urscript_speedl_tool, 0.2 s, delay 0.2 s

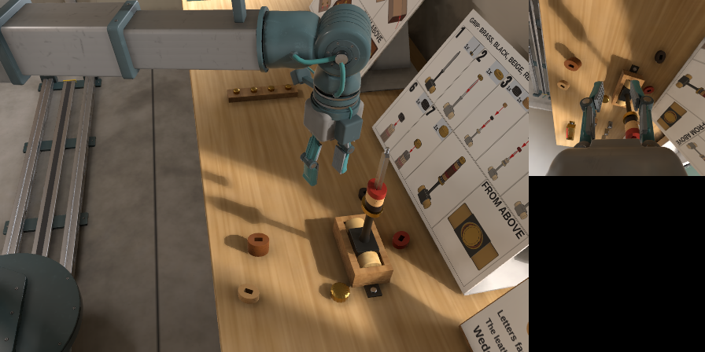R 108 561 575, 1 100 0, 86 0 50, 44. Camera 703, 1 71 70, 100 -2 0

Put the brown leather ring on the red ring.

speedl(in_tool([0.051, -0.119, 0.084, -0.01, -0.02, -1.44]), a=5)
rq_move(138)
